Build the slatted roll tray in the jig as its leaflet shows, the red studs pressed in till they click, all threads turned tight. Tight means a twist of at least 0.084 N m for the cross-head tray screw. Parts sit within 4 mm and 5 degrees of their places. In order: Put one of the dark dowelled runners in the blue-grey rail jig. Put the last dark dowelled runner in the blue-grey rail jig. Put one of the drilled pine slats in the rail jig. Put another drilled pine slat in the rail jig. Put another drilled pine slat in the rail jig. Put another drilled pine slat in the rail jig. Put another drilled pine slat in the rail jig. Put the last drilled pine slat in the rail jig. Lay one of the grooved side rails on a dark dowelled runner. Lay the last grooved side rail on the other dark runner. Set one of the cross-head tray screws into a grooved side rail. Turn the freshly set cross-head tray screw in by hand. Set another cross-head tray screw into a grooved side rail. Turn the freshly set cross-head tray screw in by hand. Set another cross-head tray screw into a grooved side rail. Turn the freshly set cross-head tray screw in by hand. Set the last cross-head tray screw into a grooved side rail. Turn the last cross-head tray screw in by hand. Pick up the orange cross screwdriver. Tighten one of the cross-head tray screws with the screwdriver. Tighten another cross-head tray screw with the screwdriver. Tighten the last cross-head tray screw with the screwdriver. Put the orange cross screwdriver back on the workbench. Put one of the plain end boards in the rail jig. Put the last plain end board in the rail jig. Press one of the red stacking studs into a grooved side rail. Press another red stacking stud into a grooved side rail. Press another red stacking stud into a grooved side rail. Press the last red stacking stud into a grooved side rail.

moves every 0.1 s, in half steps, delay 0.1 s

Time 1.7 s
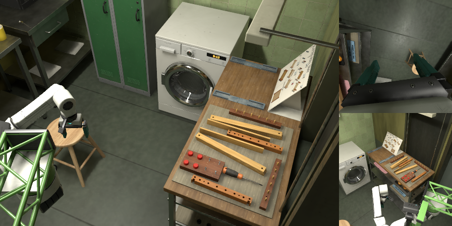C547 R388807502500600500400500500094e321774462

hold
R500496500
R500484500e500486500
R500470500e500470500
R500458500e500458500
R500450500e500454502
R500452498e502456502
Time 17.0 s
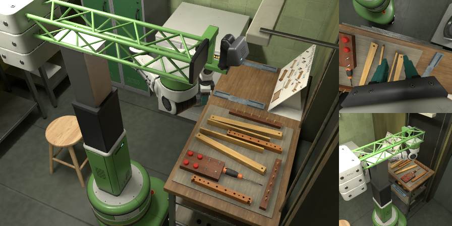C547 R545813568500600500498500600042e464737566

B499552502
B499552502
B500551501
B500551501
B500551501
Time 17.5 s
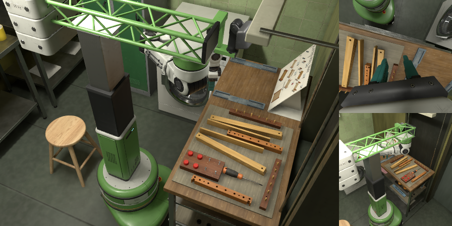C547 R557813595500600500498500600042e476737592

B500550501
B499549502
B499548502
B500546501
B500544501
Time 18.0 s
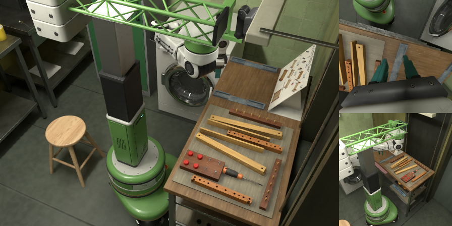C547 R568813621500600500497500600042e487737618

B500543501
B500541501
B500538501
B500535501
B499533501
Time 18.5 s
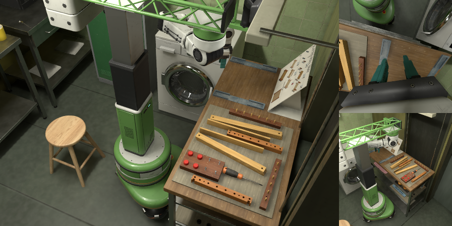C547 R577813642500600500497500600042e497737639

B499531501
B500528501
B500525501
B500522501
B500518500
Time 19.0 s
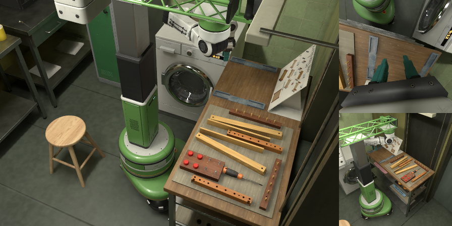C547 R584813658500600500496500600042e503737654

B500515500
B500512500
B500509500
B500505500
hold
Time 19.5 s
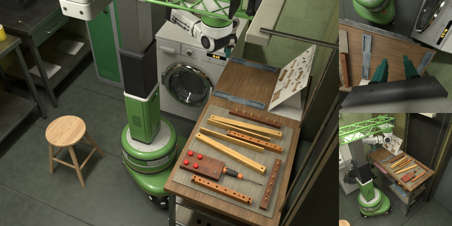C547 R587813665500600500496500600042e506737662

hold
hold
R501500497
R505504488
R511508472
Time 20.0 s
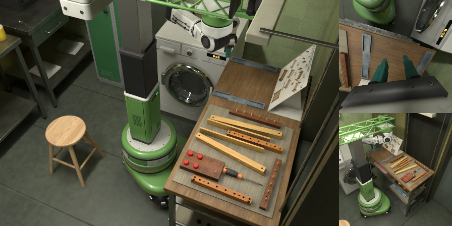C547 R587813665500600500496500600042e506737662

R521516446500504500500
R529524420500506500500
R535532402500510500500
R537534394500514500500
R541534392500516500500
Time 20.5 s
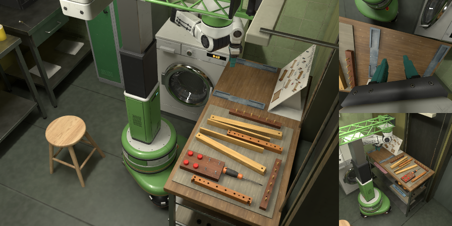C547 R594819647500600500502500600042e513744665

R541534392500518500500
R540534390500520500500
R541534389500520500500
R541534389500520500500
R541534392499520498500
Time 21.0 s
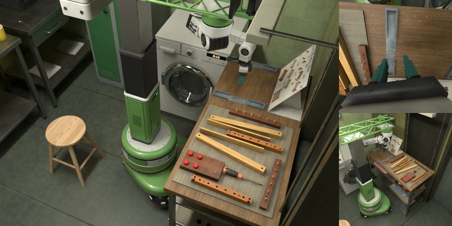C547 R605828618500600500519500598042e537758668

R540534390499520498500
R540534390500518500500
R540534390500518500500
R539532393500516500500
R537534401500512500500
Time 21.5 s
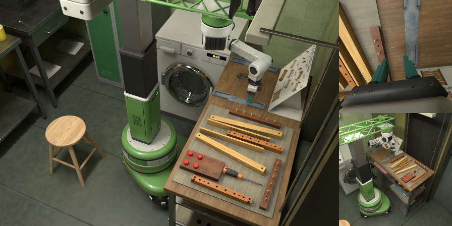C547 R615838589500600500536500593042e567775660

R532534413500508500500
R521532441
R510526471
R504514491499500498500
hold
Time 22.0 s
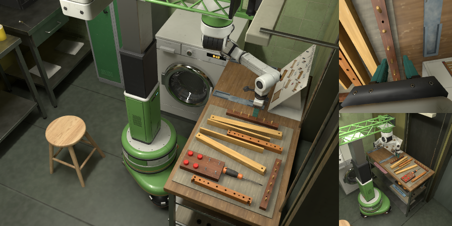C547 R621846573500600501540499592042e583786646

R500500500
hold
hold
R500488500
R495480499
R476486491
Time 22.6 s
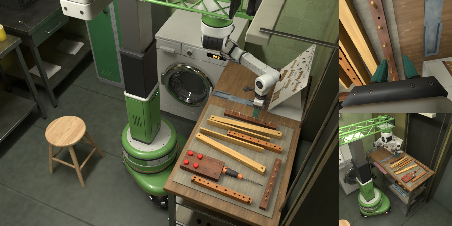C547 R621844573500600500540500592042e583786646

R459500485
R464510486
R481514495
R495512499
hold
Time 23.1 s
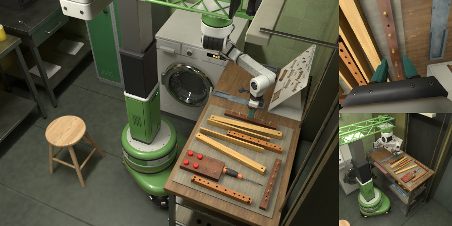C547 R614846570500600500540500592042e581787646

R499500498
hold
hold
R500510500
R498524501498500501500
R498538501
